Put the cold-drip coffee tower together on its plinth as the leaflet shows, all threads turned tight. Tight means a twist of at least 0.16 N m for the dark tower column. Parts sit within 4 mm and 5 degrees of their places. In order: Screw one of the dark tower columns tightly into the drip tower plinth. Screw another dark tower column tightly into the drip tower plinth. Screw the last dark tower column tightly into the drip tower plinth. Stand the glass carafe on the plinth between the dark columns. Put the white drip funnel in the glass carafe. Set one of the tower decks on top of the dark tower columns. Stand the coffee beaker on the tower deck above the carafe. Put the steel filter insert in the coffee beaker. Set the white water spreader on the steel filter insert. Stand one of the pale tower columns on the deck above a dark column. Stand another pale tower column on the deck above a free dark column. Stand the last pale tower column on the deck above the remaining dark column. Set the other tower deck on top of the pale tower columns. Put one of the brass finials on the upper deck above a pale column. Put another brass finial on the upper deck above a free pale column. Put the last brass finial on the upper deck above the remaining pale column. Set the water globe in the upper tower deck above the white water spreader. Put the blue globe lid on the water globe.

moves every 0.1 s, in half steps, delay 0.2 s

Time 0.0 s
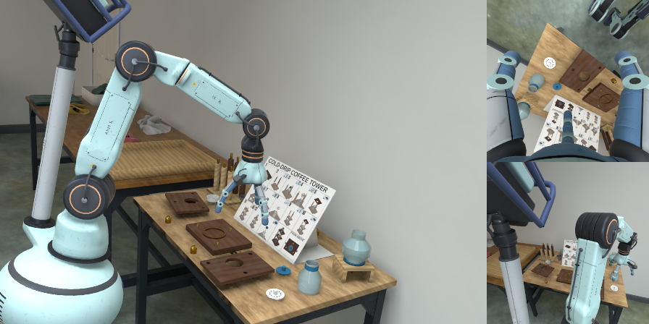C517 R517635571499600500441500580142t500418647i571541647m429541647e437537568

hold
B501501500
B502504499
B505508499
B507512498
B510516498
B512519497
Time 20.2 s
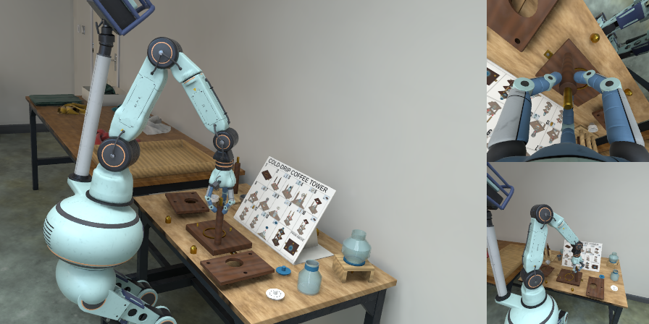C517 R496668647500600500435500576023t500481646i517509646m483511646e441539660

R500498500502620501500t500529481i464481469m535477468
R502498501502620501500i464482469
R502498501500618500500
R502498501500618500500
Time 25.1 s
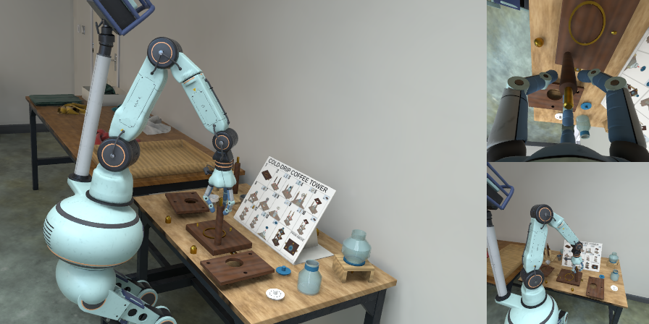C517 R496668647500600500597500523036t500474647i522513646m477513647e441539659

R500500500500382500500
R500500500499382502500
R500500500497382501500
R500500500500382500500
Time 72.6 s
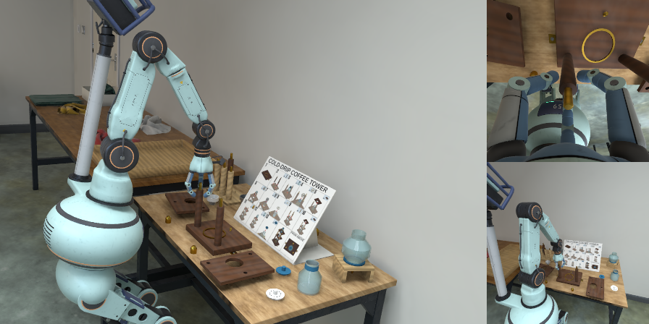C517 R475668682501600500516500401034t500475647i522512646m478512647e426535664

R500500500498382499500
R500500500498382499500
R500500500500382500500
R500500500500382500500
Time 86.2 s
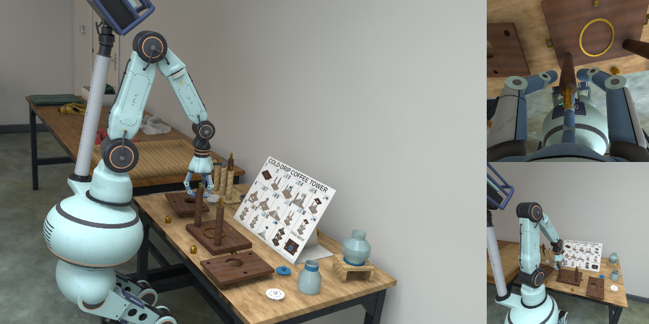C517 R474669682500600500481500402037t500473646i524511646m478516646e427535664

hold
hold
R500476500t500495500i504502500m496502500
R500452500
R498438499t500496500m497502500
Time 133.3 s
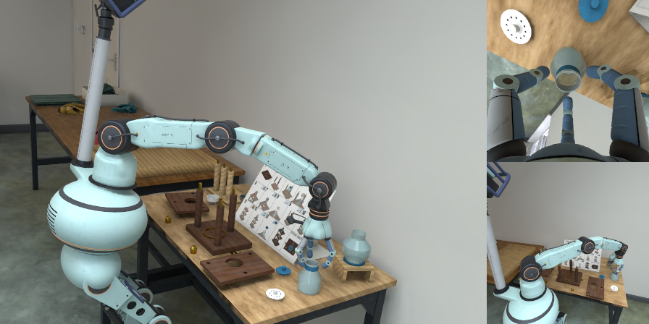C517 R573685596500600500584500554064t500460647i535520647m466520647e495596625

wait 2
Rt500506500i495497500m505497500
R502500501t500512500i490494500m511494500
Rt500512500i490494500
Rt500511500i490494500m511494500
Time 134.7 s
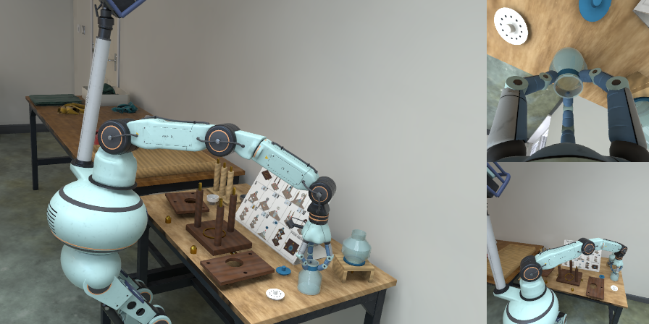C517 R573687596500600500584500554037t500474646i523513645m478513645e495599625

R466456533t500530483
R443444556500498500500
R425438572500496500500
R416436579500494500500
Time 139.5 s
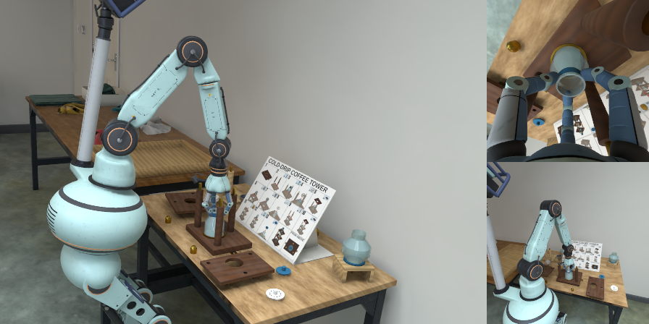C517 R492681668500600500570500571036t500476644i527514646m479512645e461536668

Rt500490501i506504501m491506501
R500500500t500488502i504504501m490506501
Rt500492502i501502501m493504501
R500496500t500493501i503503500m493504501
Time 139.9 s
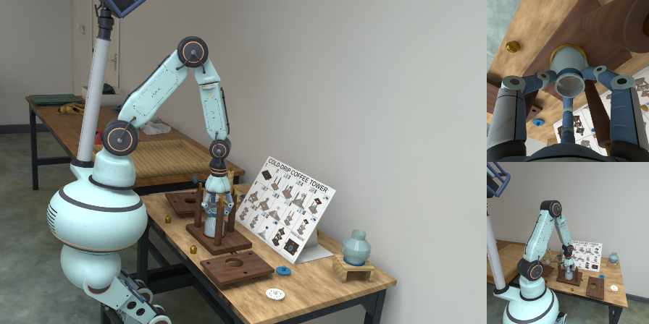C517 R492681668500600500570500571047t500471645i531516646m475515645e462536668

R500480500t500492500i506504500m492504500
R500456500
R499428502m496502500
R498408506500498500500
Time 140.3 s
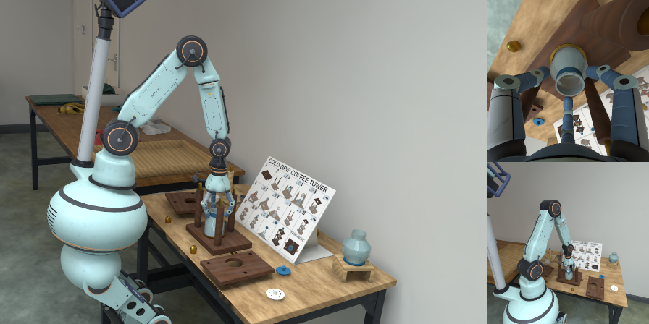C517 R492679668500600500570500571065t500460647i535520647m465520647e460535668

R499406513500496500500
R498418521500496500500
R499434532500496500500
R499448543499494502500
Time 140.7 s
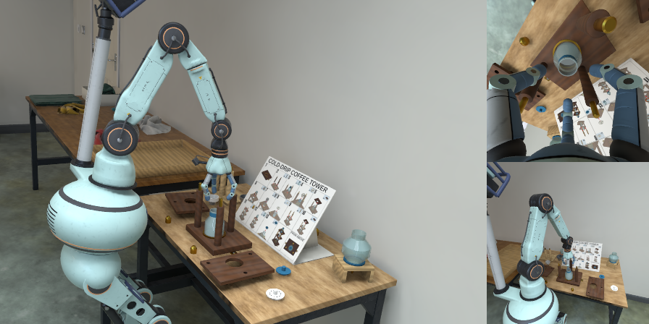C517 R491664669501600500570500572074t500455646i539522647m461522646e444526665

R496466555499492502500
R496484566500492500500
R496504575502490501500
R496520581502488501500
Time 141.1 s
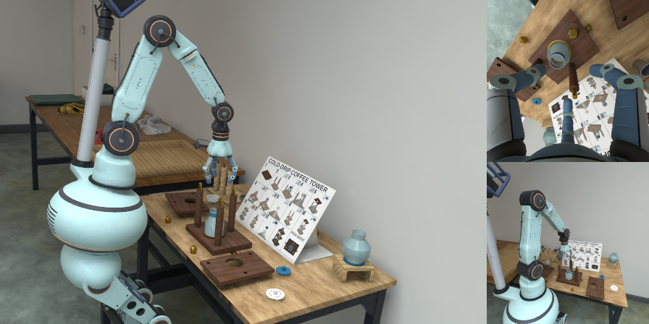C517 R491649679500600499566500575074t500455646i539523647m461522647e434522665

R495540593502488501500
R493554602502490501500
R496562607502490501500
R495566609503488499500
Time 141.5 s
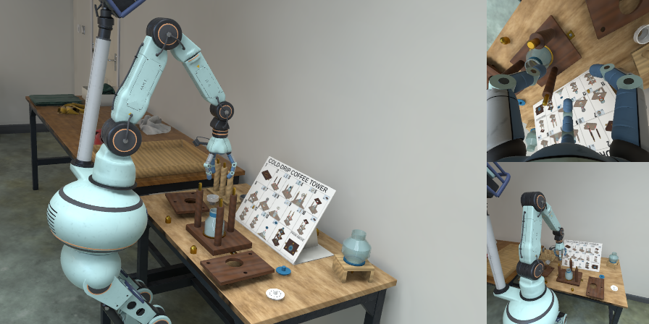C517 R489652694500600499560500580074t500455646i539523647m461522647e438525671

R494568611503488499500
R493568608503492499500
R493568608502492501500
R495568609502492501500
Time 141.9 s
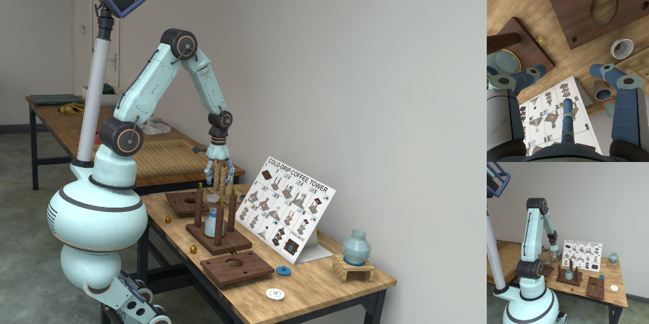C517 R487667720500600499553501585074t500455646i539523647m461522647e449534686

R495568609
R494562600503496499500
R496550581
R498534556
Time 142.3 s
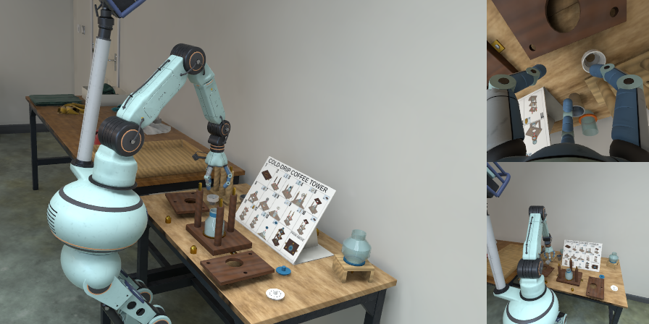C517 R485682744500600499548501587074t500455646i539523647m461522647e455548704

R499518528
hold
hold
hold
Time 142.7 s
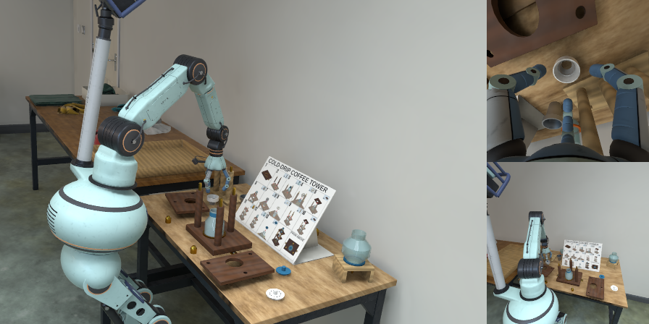C517 R484690756500600499547501588074t500455646i539523647m461522647e456557713

hold
R500526496
R499550493
R500554496
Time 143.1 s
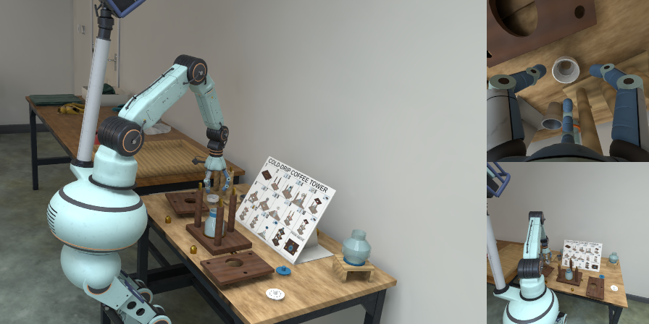C517 R484690756500600500547500588074t500455646i539523647m461522647e456557713

R501542498
R500522500
R500506500
hold
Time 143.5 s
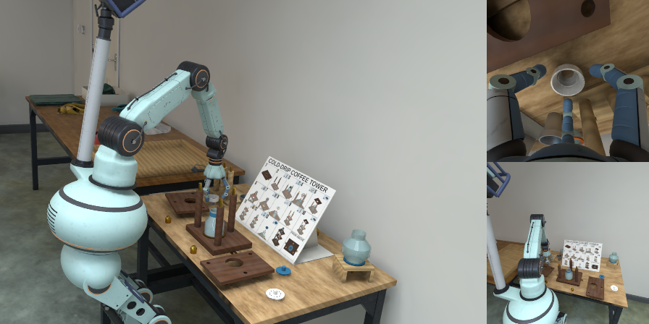C517 R484700755500600500547500588074t500455646i539523647m461522647e459564716

hold
Rt500512500i490494500m510494500
hold
Rt500512500i489494500m510494500
Rt500501500i498499500m502499500
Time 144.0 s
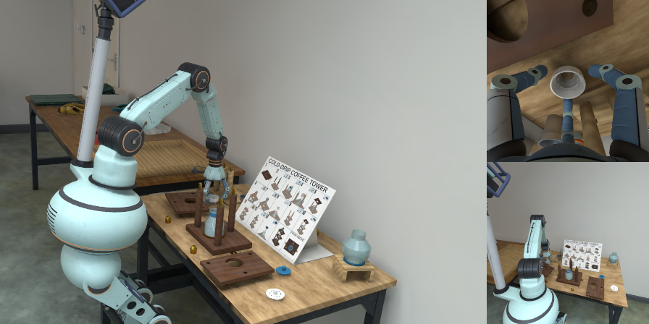C517 R484701755500600500547500588070t500457646i538522647m463522647e459565716

Rt500505499i493496498m507496498
Rt500509497i489493496m512493496
Rt500512497i486492495m515492495
Rm513492495
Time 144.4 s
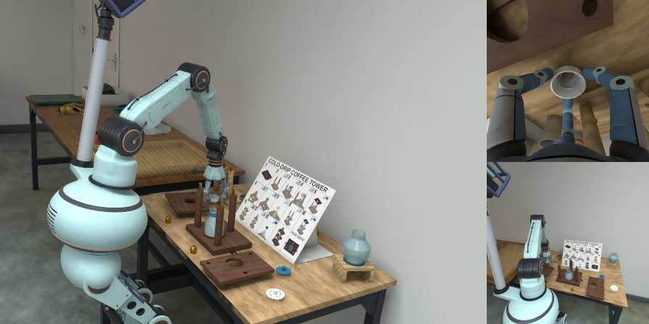C517 R484701755500600500547500588050t500467646i529517647m471517646e459565716

R500496500t500510497
R500488500
R501474487
R504458469
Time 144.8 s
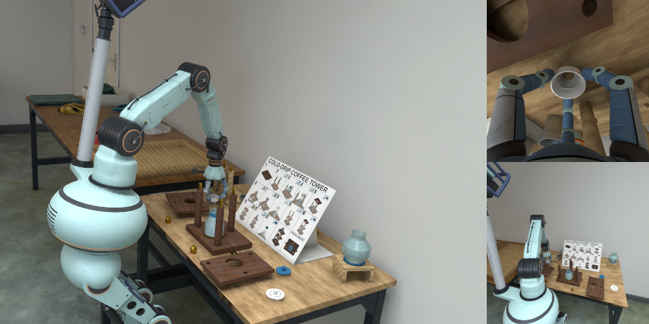C517 R484700755500600500547500588048t500468646i528516646m472516646e459564716

R508442445
R511430420500502500500
R511422403
R511420398497504501500
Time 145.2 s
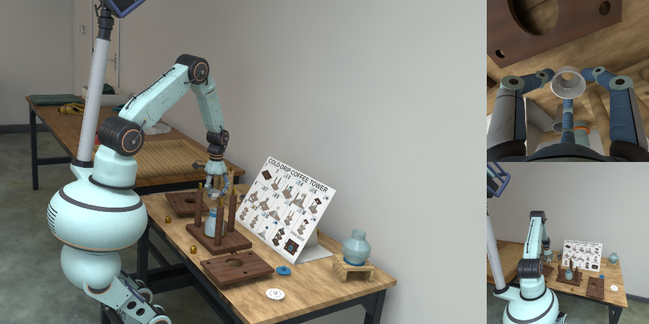C517 R485692749500600500547500588048t500468646i528516646m472516646e458556710

R514422397497506501500
R514424397
R514422395500506500500
R514424397498508499500
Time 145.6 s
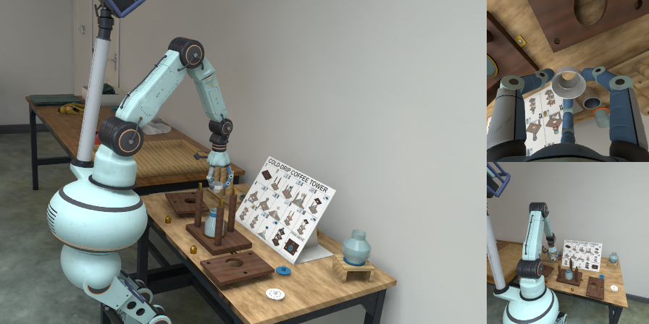C517 R488675728500600500550500587048t500468646i528516646m472516646e454540693

R513424394497508501500
R513424394497506501500
R513432399497506501500
R512444407497508501500
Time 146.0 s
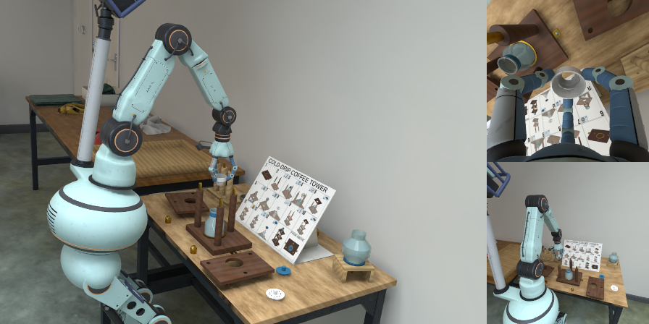C517 R492656702500600501555499584048t500468646i528516646m472516646e444528676

R512462416497508501500
R511480424498506499500
R511498433498504499500
R509518443497504501500
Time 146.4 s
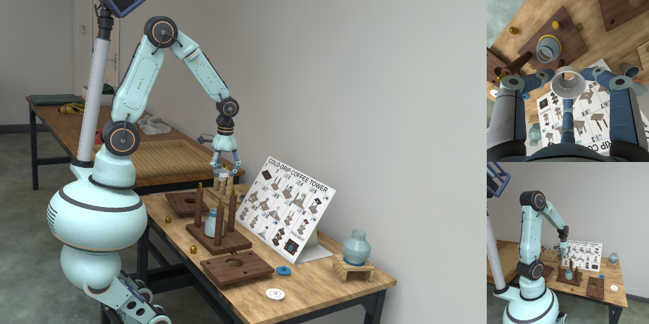C517 R494646685500600501558499581048t500468646i528516646m472516646e435523667

R506540457497504501500
R504560469498504499500
R505568478
R503562488
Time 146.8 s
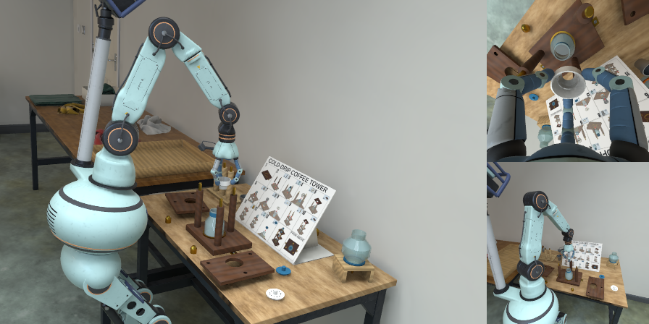C517 R496650672500600500561500579048t500468646i528516646m472516646e438523665

R500544496i486494496m512491496
R500518500
hold
hold
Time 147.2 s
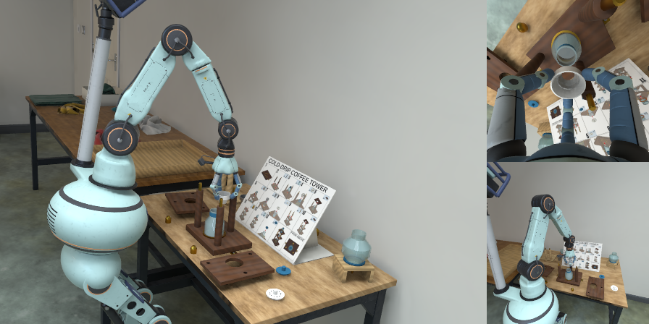C517 R497663669500600500562500579048t500468646i528516646m472516646e448528666

R483506499
R470516498i489493496m514493495
R470526498
R480530500
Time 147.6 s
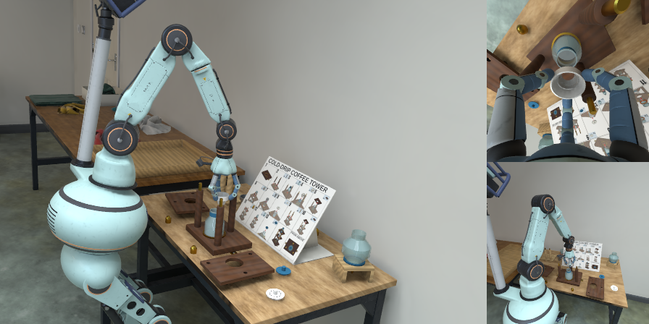C517 R495664669500600500562500579048t500468646i527517646m471516646e448528666

R491526501
R498518499
R500520500
R500524500
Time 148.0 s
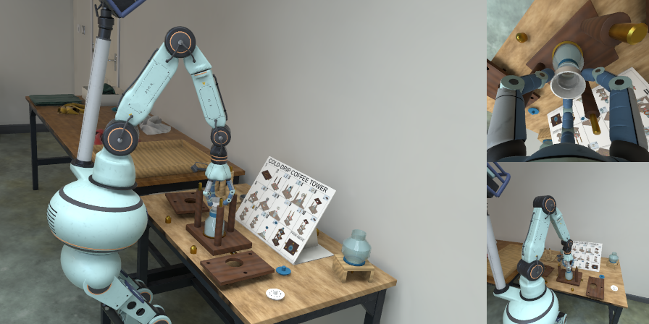C517 R491670669500600500562500579048t500468646i527516646m472516646e451529666

R500528500
R500526500
R500514500
R500504500
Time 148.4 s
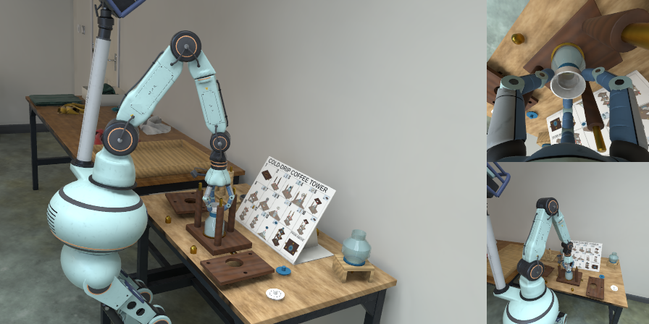C517 R491675669500600500562500579048t500468646i527516646m472516646e456532667

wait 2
R500502500t500508498i491495497m510494497
R500500500t500503499i497498499m503498499
Rt500499500i501500500m499500500
Rt500497500i502501500m497501500
Rt500495500i504502500m496502500
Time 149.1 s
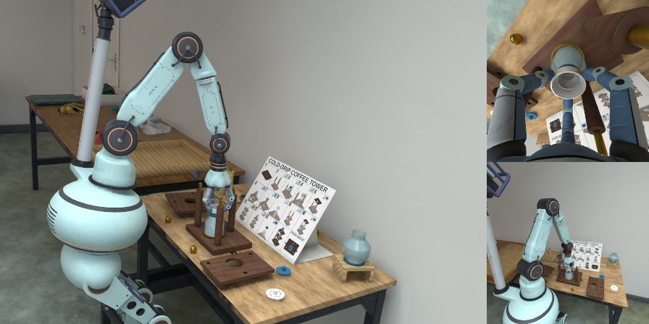C517 R491676669500600500562500579050t500468646i529517646m471517646e457533667

Rt500491500i508505500m492504500
Ri507504500m494503500
Ri504502500
Rt500497500i503501500m498502500
R500488500t500487500i512507500m489507500
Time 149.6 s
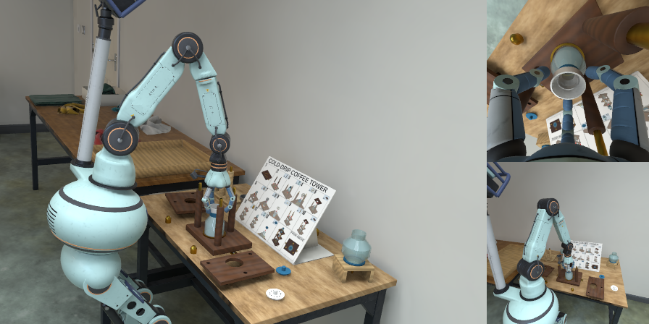C517 R491676669500600500562500579065t500459646i535520646m465520646e457533667

R500470500t500480500i518510500m483510500
R501440498500508500500i515509500
R504412495500518500500t500491500
R512408492502536501500
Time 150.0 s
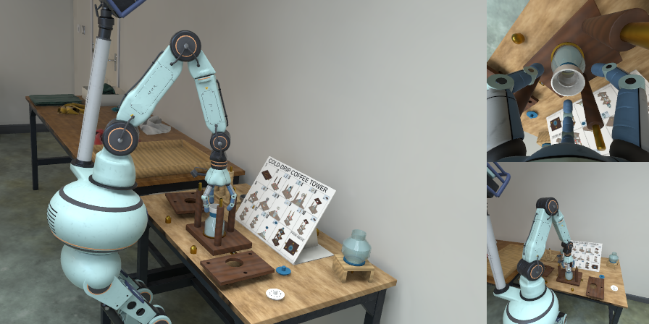C517 R491673669500600500562500579088t500447646i545526647m455526647e454531667

R519418486502556501500
R530440480500578500500
R537462475499596502500
R546488470501604503500
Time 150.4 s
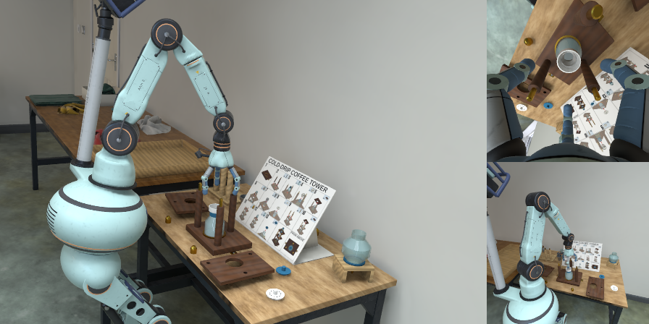C517 R493657668501600501576499565107t500438646i553531647m447531646e439524664

R555508463500606500500
R561528454500606500500
R564546447501608498500
R563556440501608498500
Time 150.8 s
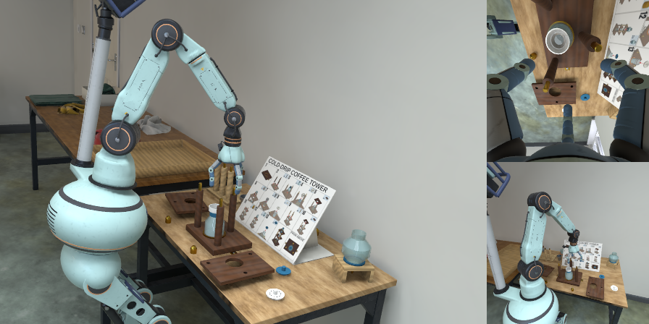C517 R504651661500600500599500488107t500438646i553531647m447531646e443525662

R557560433500608500500
R553564423498610499500
R549566412499608497500
R541568404499606497500
